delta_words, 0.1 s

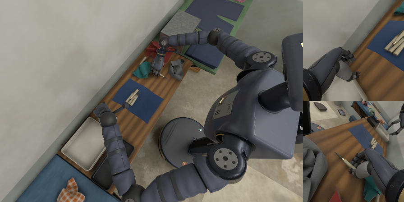R 108 860 582, 0 100 0, -31 0 -95, 9, tips 16 35 124, 21 61 125, 4 58 125, -12 55 122, -27 56 109. L -202 773 232, 0 100 0, 63 0 -78, 40, tips 15 -19 124, 21 -75 126, 4 -74 126, -13 -75 122, -28 -77 109. Base. Camera 876, 6 92 38, 100 -7 0

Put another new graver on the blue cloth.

R right 0 close 9t500510497i500495498m500497498r500498499l500500500 L right 0 open 1t500500500i500500500m500500500r500500500l500501500 B500500500
